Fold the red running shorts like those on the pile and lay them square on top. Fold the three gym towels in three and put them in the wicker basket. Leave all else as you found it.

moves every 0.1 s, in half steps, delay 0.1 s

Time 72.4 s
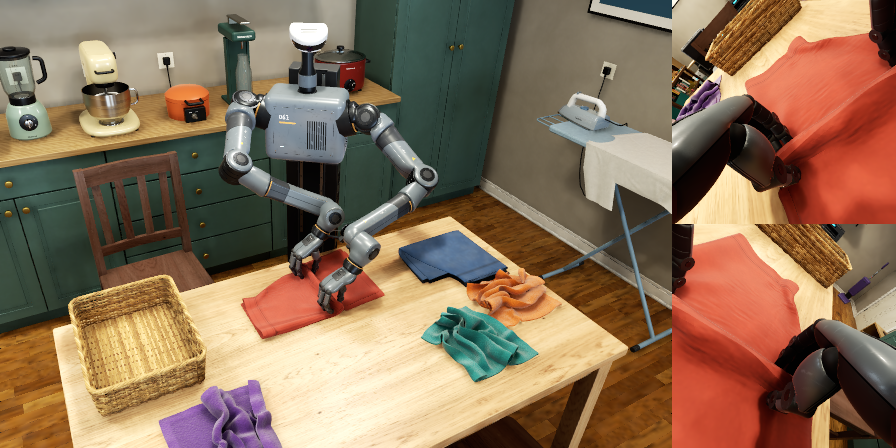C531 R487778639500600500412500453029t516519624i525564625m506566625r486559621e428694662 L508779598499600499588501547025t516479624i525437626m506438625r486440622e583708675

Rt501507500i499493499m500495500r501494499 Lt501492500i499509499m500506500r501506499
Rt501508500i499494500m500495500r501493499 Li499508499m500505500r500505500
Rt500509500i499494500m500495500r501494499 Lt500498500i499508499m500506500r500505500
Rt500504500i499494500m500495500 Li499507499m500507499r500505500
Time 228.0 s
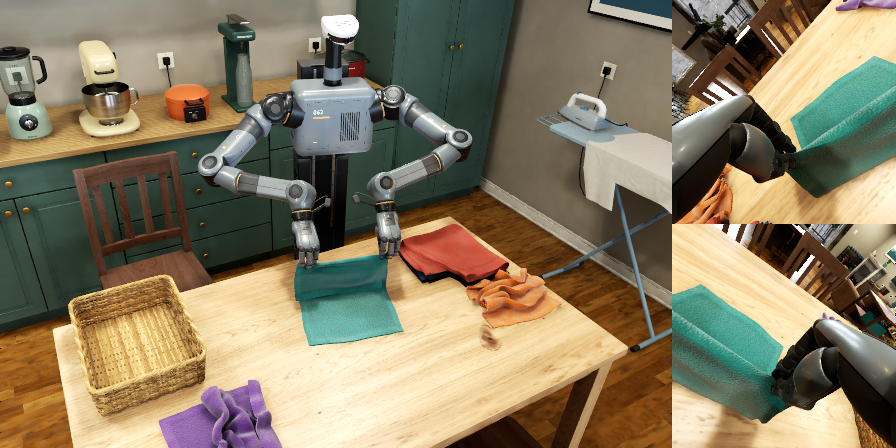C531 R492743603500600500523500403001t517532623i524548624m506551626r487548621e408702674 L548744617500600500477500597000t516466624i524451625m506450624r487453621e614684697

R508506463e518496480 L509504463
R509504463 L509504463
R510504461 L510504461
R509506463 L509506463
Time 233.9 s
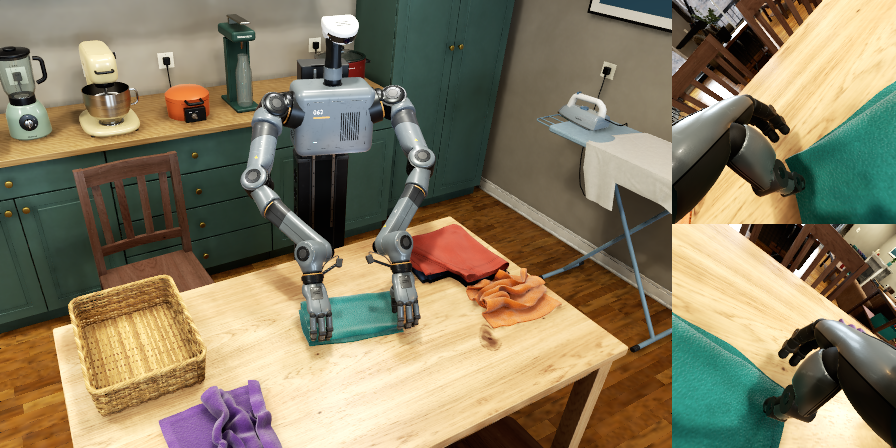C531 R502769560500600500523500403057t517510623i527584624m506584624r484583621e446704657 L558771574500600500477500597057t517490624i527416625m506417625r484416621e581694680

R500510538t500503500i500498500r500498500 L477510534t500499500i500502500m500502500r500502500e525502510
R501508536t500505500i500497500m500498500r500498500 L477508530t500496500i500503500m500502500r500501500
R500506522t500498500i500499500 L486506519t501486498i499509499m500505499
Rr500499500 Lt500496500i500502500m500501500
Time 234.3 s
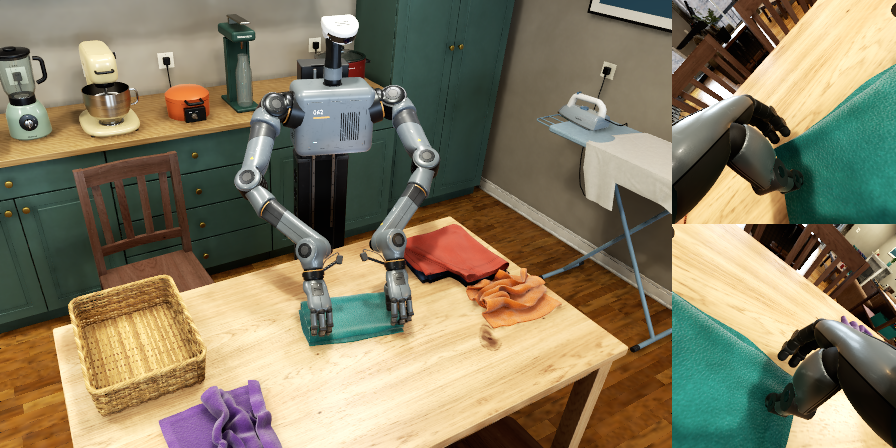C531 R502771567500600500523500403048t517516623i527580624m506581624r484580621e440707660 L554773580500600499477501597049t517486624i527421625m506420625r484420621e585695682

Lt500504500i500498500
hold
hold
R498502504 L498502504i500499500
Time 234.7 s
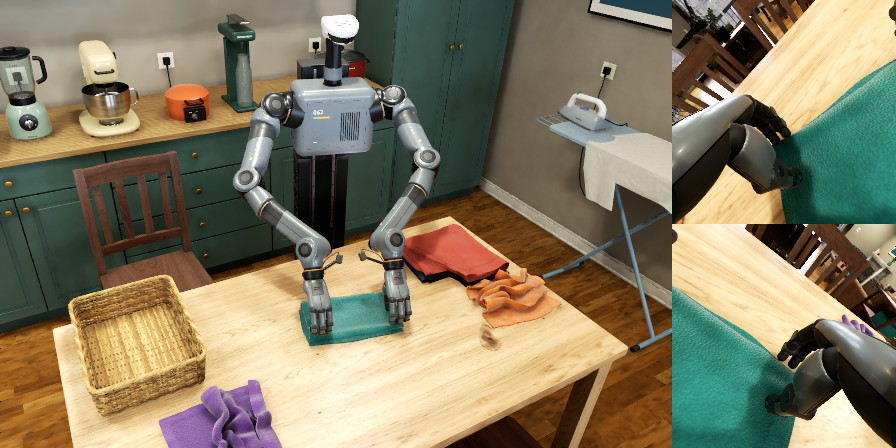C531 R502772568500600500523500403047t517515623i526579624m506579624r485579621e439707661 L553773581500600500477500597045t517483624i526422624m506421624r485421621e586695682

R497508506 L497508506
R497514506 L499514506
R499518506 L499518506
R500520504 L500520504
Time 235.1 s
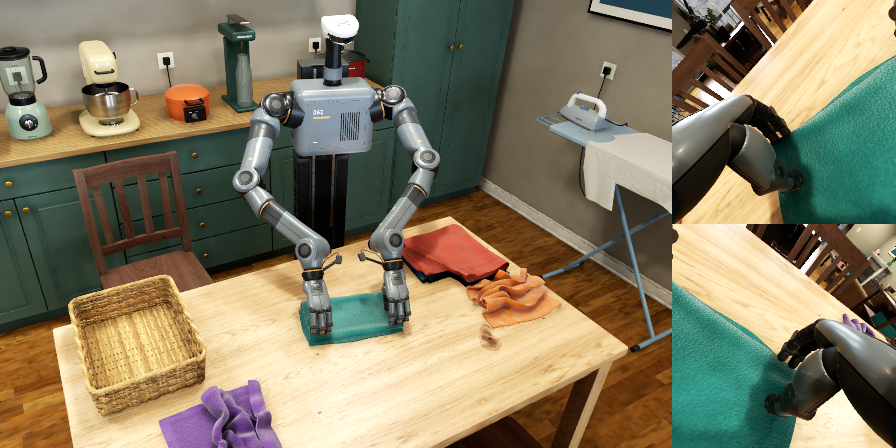C531 R502773569500600500523500403048t517515623i526579624m506579624r485579621e439708661 L553775581500600500477500597047t517485624i526422624m506421625r485421621e585696682

R500518502 L500520502
R500516500 L502516500
R500514498 L502516500
Li500498501
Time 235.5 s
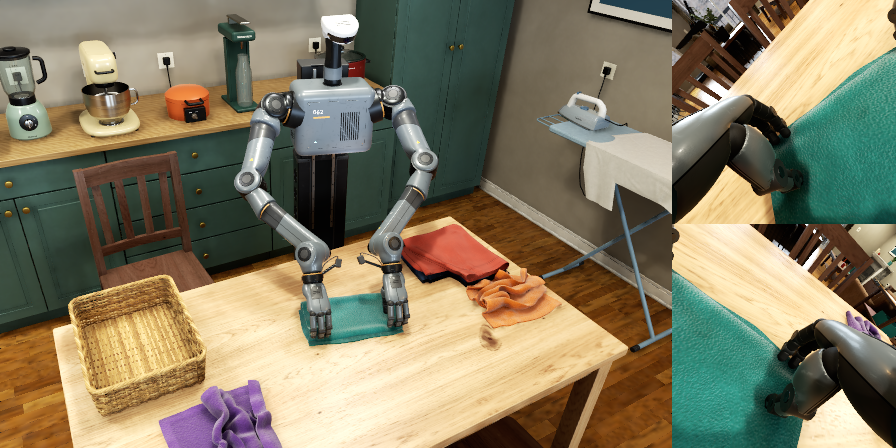C531 R502776570500600500523500403048t517515623i526579624m506579624r485579621e440709662 L552777582500600499477501597046t517485624i526422624m506422624r485421621e584698683

Lt500501500
Rt500500501
Li500498500
R500508500t500503500i500498500m500498500r500497500 Lt500498500i500503500m500502501r500503500
Rt500505500i500496501m500496501r500495500 Lt500495500i499506500m500504501r500505500
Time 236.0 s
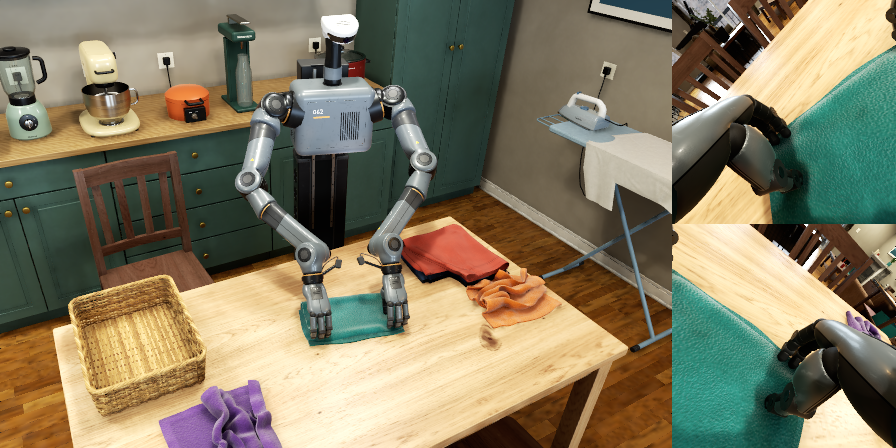C531 R502777570500600500523500403047t517515624i526578624m506579624r485579621e440709662 L552778582500600499477501597046t517485623i526422625m506422624r485421621e583698683

Ri500496500m500496500 Lm500504500
Rt500505500i500495500m500495500r500495500 Li499506500m500505500r500505500
Rt500505500i499494500m500495500r500495500 Lt500496500i499507500m500505500r500504500
Rt500505500m500495500 Lt500496500i499507499m500505500r500504500
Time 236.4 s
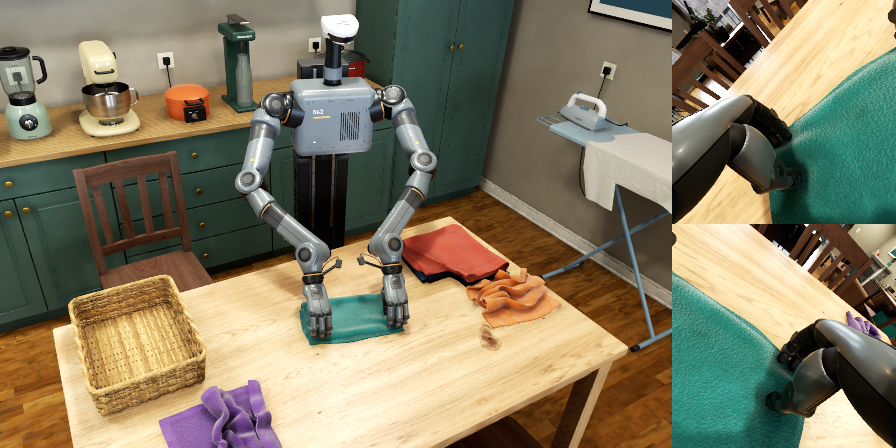C531 R502777570500600500523500403041t517517624i526575625m506575624r485574621e440709662 L553778582500600499477501597039t516482624i526427625m506426624r485426621e583698683

Rt500505500i499495500m500495500r500496500 Lt500495500i499508499m500505500r500504500
Rt500506500i499493500m500495500r500496500 Lt500495500i499507499m500505500r500504500
Rt501506499m500495500r500496500 Lt500494500m500505500r500504500
Rt501507499i499493499m500495500r500496500 Lt500494500i500505500m500505500r500504500
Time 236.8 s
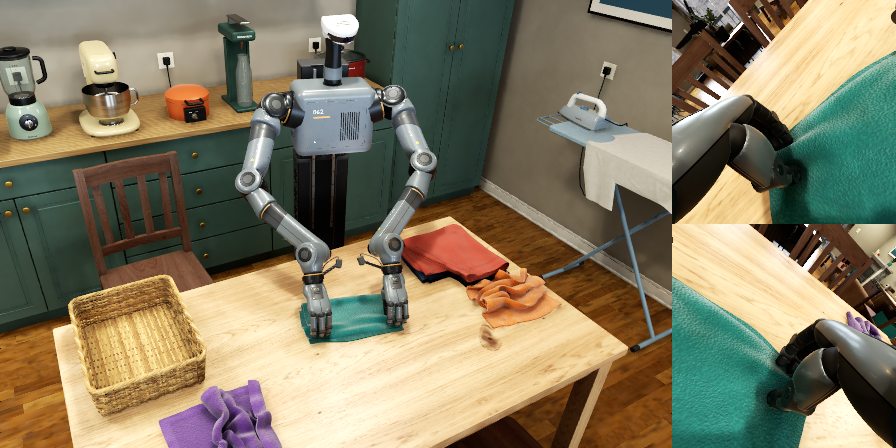C531 R502777570501600500523500403031t516521624i525569625m506569624r486568621e440709662 L553778582500600499477501597029t516480624i525435625m506432624r485432621e583698683

Rt501507499i499492499m500495500r500496500 Lt501493500i500505500m500505500r500504500
Rm500495500r500496500 Lt501493500i500505500m500505500r500504500
Rt500505500i499494500m500495500r500496500 Lt501492500i499506500m500505500r500504500
Rt500505500i499494500m500495500r500496500 Lt500497499i499507499m500506499r500504500
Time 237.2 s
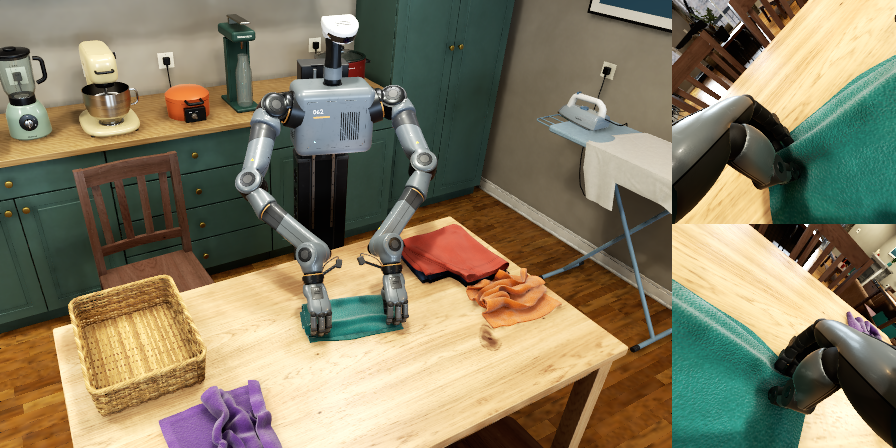C531 R502777570501600500523500403022t517525624i525563625m506564625r486563621e440709662 L553778582500600499477501597022t516476625i525439625m506437625r486436621e583698683

Rt500501500i499493500m500495500r500496500 Li499508499m500506500r500504500
Ri499492499m500494500r500495500 Li499508499m500506500r500504500
Ri499491499m500494500r500495500 Lm500506500r500504500
Ri499491499m500494500r500495500 Li500502499m500507499r500504500
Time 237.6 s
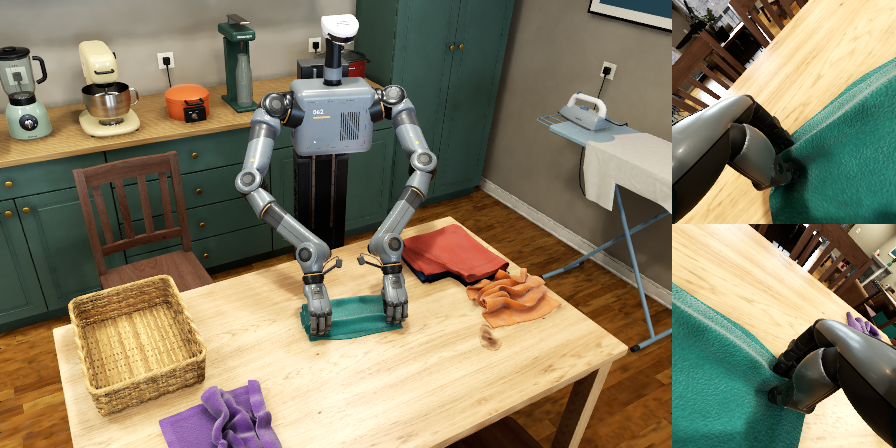C531 R502776569501600500523499403018t516524624i524558626m506559625r486558621e440709662 L553778582500600499477501597018t516477624i524444626m506442625r486441621e583698683

Rm500493499r500495500 Lm500507499r500504500
Ri500497499m500493499r500495500 Lt501489498i499506498m500503498r501507500
Rm500492499r500495500 Lt502476494i499514495m500506496r501508500
Rt501507499i500496499m500497499r501494500 Lt503465488i498520492m500509495
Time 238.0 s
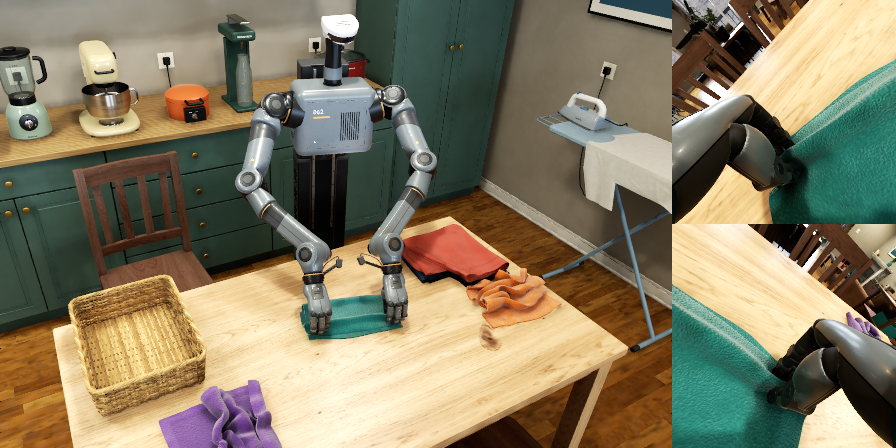C531 R502776569501600500523499403015t516522624i524553626m506554626r487552621e440709662 L553778582500600499477501597015t517477624i524446625m506445625r487447621e583698683

Rt502520496i499489496m500494497 Lt503464486i498520490m500510495
Rt503533490i499482492m500491494 Li498520491
Rt504540485i498477489m500489493 Lt503466486i498520491m500510496
Rm500489494 Lt503466486i498521491
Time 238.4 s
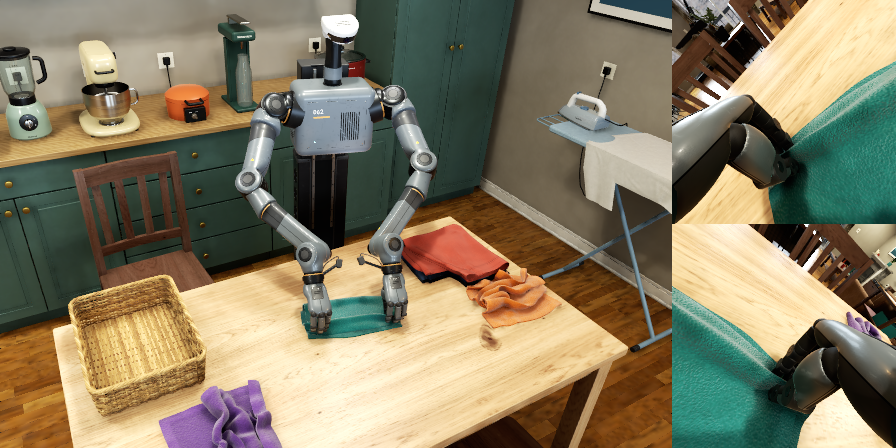C531 R502776570501600500523500403009t516526624i524551625m506552625r487548622e440709662 L553778582500600499477501597007t518471623i524449625m506447624r487451621e583698683

L502510500t503465486i498522490m500511496
Rt505537485m500488494 Lt503464485m500511495
Rm500487494 Lt503463485i498521489m500512495
Lt503462485
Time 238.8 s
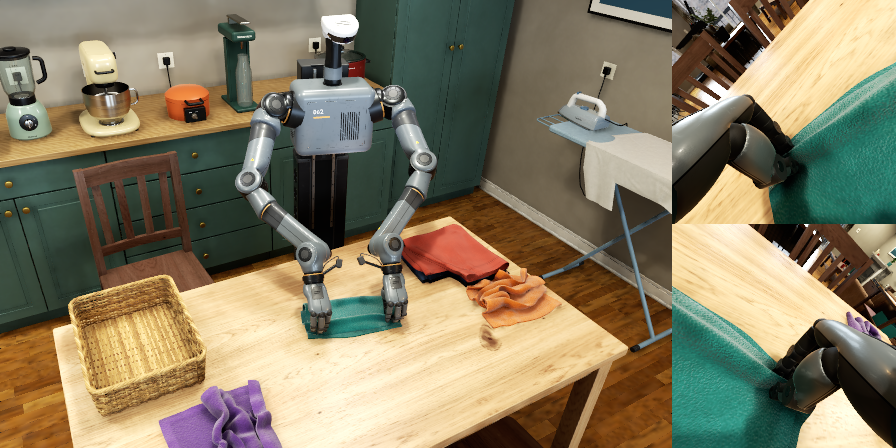C531 R502776570501600500523500403008t516527624i524551625m506552625r487548622e440709662 L553778582500600499477501597006t518472624i524451624m506448624r487451621e583698683

Rt505537485
Rt505538485m500487493 Lm500512494
Rr500499499
Li498522489
Rm500486493
hold
Lt503463484
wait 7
R496506500 L502504502
R496498500 L502498502
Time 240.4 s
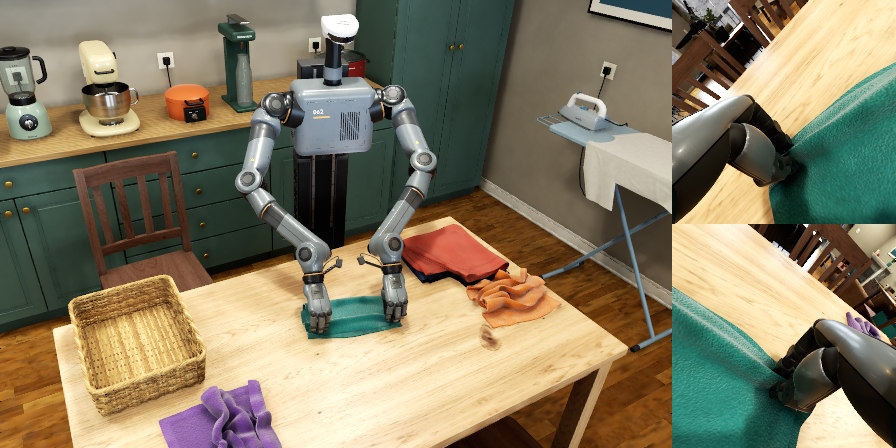C531 R502776570501600500523499403007t516527624i524551625m506552626r487549621e440709662 L553778582500600499477501597005t518471624i524449625m506448625r487451621e583698683

R496488502 L502488502
R496478504 L502474502
R495466506 L502462504
R497456506 L501456506
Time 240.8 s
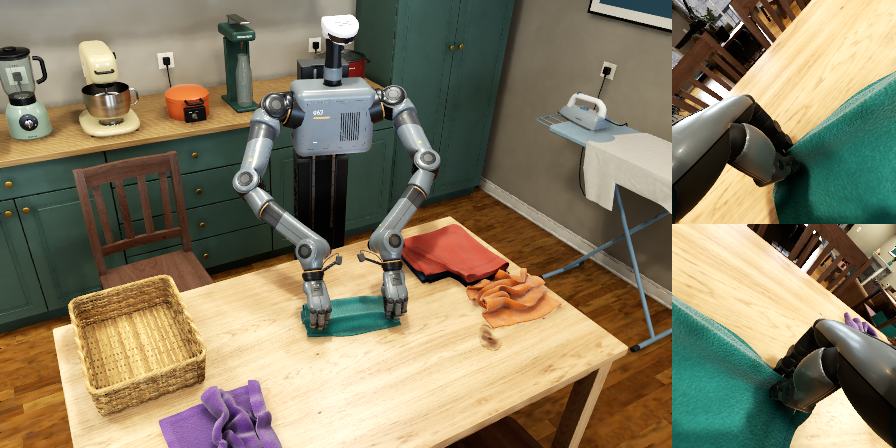C531 R502773570500600500523500403007t516528624i524551625m506551626r487549621e438709662 L552774582500600500477500597005t518471624i524449625m506449625r487451621e586697683

R497454508 L499456510e528476501
R497458510 L499456512
R495462510 L499462512
R497468510e480486498 L499468510
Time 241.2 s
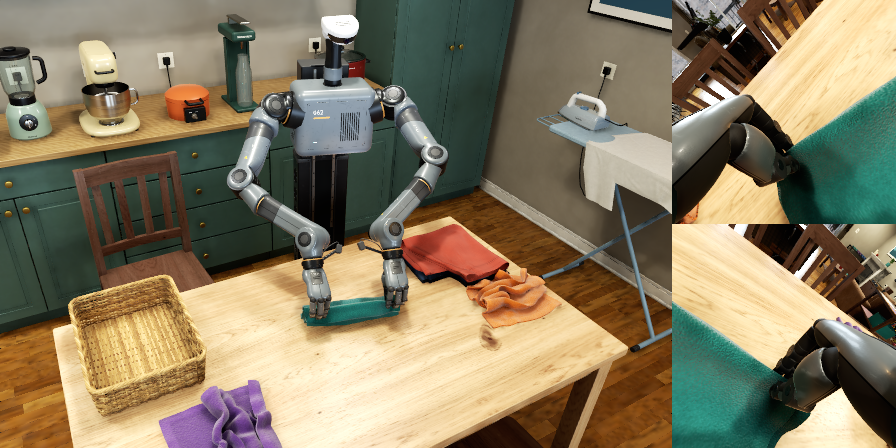C531 R501763572500600500523500403007t516528624i524551625m506551626r487549621e434707662 L552765584500600500477500597005t518471624i524449625m506449625r487451621e592692683

R497478510 L499478508
R497484508 L499484506
L499492506
hold
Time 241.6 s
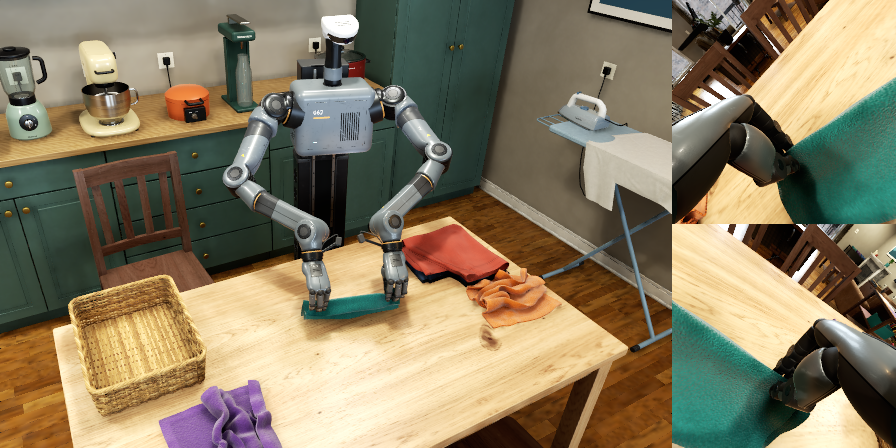C531 R501759574500600500523500403007t516528624i524551625m506551626r487549621e431705662 L552760586500600500477500597005t518471624i524449625m506449625r487451621e595690684

hold
hold
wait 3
R498488502498500500500 L500490502
R498476504496500500500 L499478506498500500500
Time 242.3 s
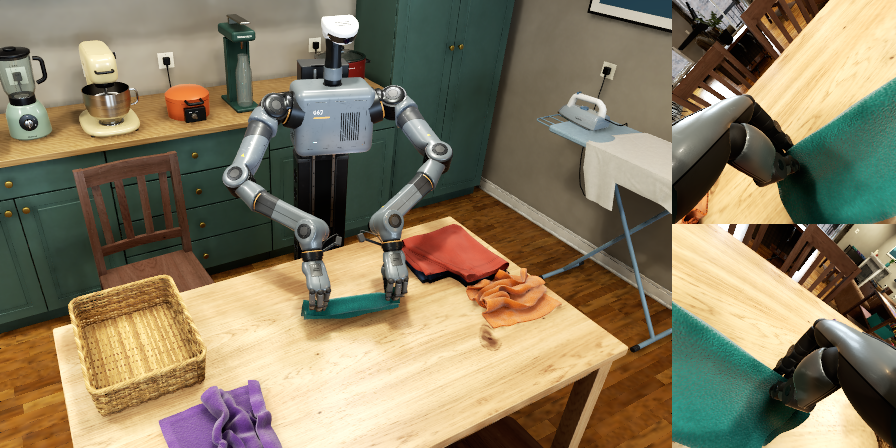C531 R501759574500600500523500403007t516528624i524551625m506551626r487549621e431705661 L552760586500600500477500597005t518471624i524449625m506449625r487451621e595690684

R495464506496500500500 L497464510496500500500
R493454509494500499500 L495454514494500497500
R491440513492500497500 L493440513492500497500e524474506
R488434517492500497500 L491432515492500497500e526468506
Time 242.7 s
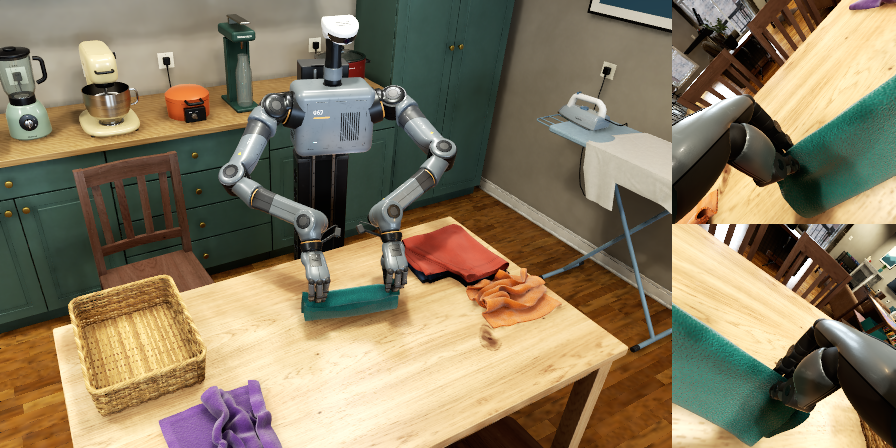C531 R500750575501600496523496403007t516528624i524551625m506552626r487549621e427704662 L551752588501600496477504597005t518471624i524449625m506448625r487451621e598688685

R486432519492502499500 L488432517492504499500
R486434523492506499500 L488436519492506499500
R484436525492512499500 L487436515492512499500
R479438528492516499500 L483436512490516499500
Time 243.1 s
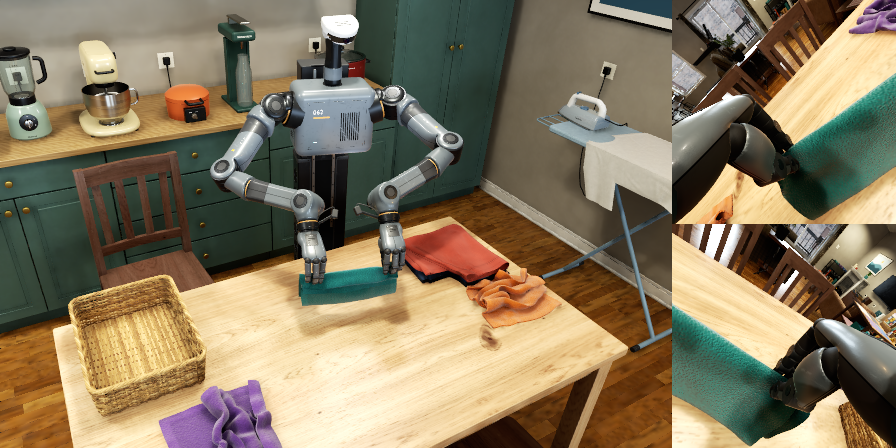C531 R497736579502599490520489403007t516528624i524552625m506552626r487549621e421701664 L548738591502599490480510597005t518470624i524449625m506448625r487451621e604682687

R475440530492518499500e473486510 L477440512490518499500
R473442534492518499500 L475442510492518499500
R470442537492518501500 L471444507492520499500
R468446541492518501500 L467446507492520499500e506474499
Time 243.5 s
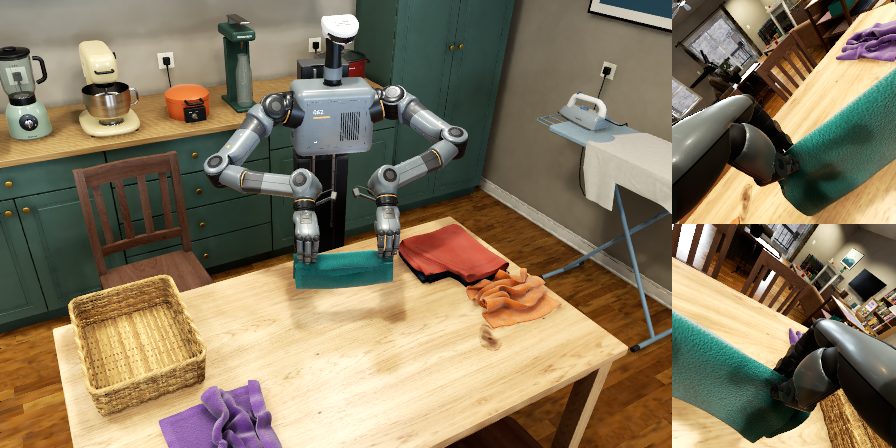C531 R492723586501599483507483402007t515529624i524552625m506552627r487549621e415699666 L543725593500599483493517598005t519470624i524448625m506448625r487451621e607678689

R464448543492518499500t506537485 L463446505492518499500e502474496
R464450545492518499500 L464450503492518499500e500478496
R466458541492516501500 L466458503492516501500
R471466535494514501500 L472466501494514499500
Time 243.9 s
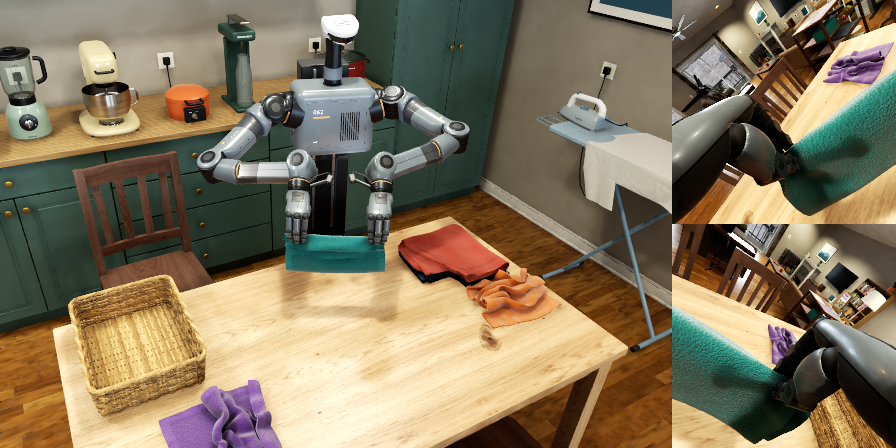C531 R484712595499597477494477403007t514529623i524551625m506553627r487549622e409697670 L536714594498597477506523597005t520469624i524448625m506448625r487451621e608673688

R477476528496510500500 L478476500496510500500
R484482519498506500500 L484484499496508500500
R491494511 L492492499
R498498504500502502500
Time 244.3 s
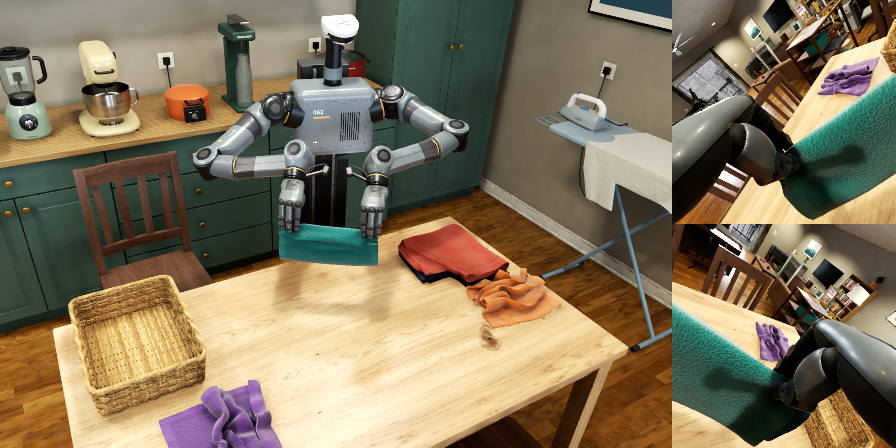C531 R479708600497597474488474404007t514529623i524551625m506553627r487549622e405696673 L531709593497597475513526596004t520469624i524448625m506448625r487452621e607671687

hold
hold
hold
hold
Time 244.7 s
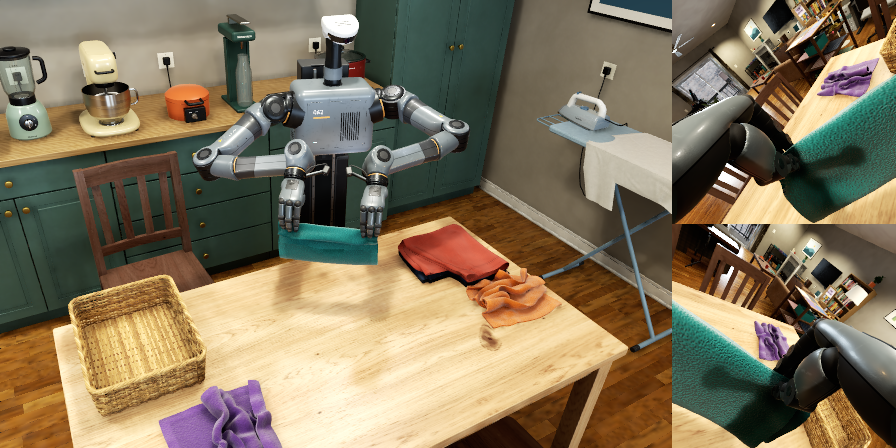C531 R479708600496597474487474404007t514529623i524551625m506553627r487549622e405696673 L531709593497597475513526596004t520469624i524448625m506448625r487452621e607671687

hold
hold
B500500498
B500500489
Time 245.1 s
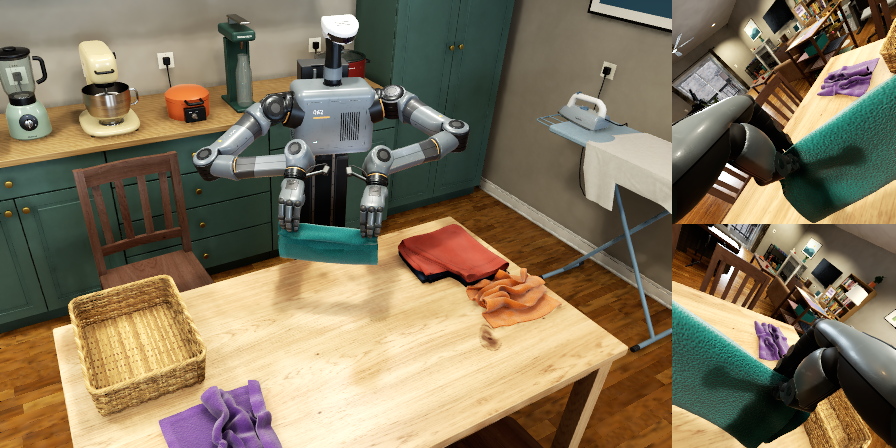C531 R479708600496597475487474404007t514529623i524551625m506553627r487549622e405696673 L531709593497597475513526596004t520469624i524448625m506448625r487452621e607671687

B500500475
R496500502 L496500502 B500500460
B500500448
R494500501 L494498499 B500500438
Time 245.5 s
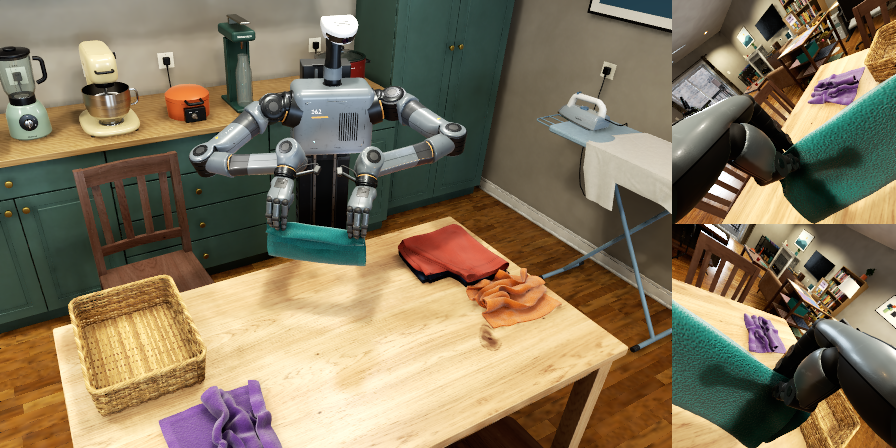C531 R467708603494597475479474406007t513529623i524551625m506553627r487550622e401696679 L518709592494597475521526594004t520469624i524448625m506448625r487452621e603671681

R496498502 L496498500 B500500431
B500500426
B500500424
B500500424
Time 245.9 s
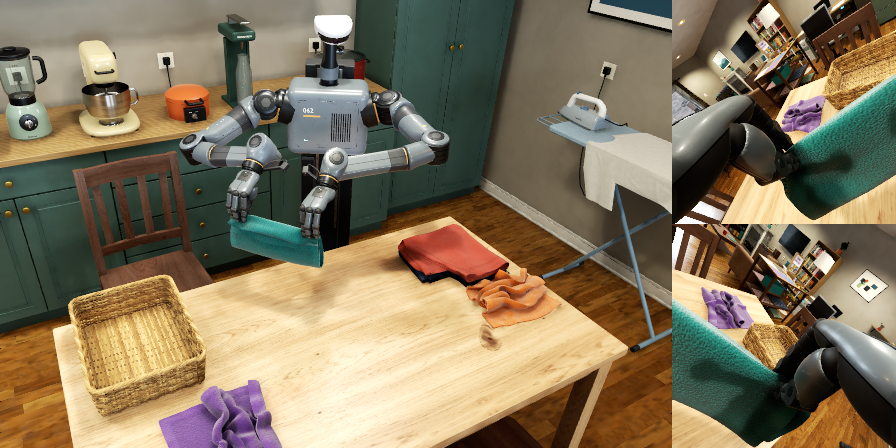C531 R437708613489597477461474412006t512529623i524551625m506553627r487550622e388696701 L485709592489597477540526588004t521469624i524448625m506449625r487452621e587671662

Lm500512494 B500500426
Rm500484491 B500500431
B500500438
Rt510537485 B500500449
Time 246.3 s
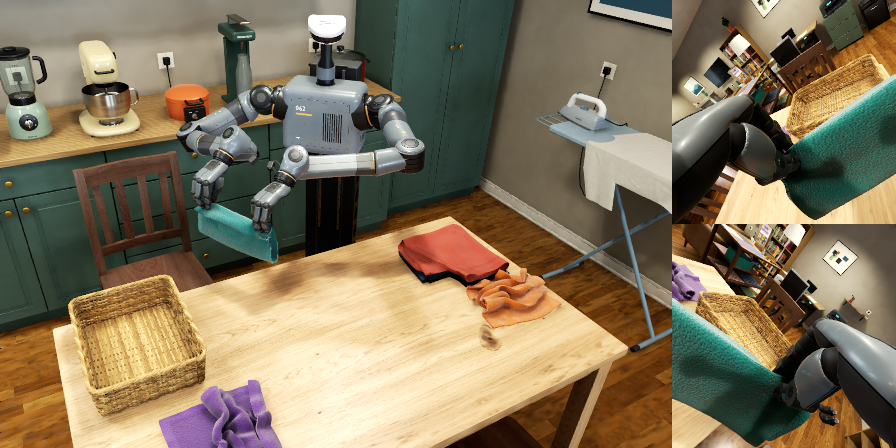C531 R409708630485597479443474422006t510529623i524550625m506553627r487550622e380696727 L451709599485597479558526578004t522469624i524448625m506449625r487452621e565671646

Rr501493497 B500500461
R502500498 L504500498 B500500474
B500500487
R504498498 L506500497
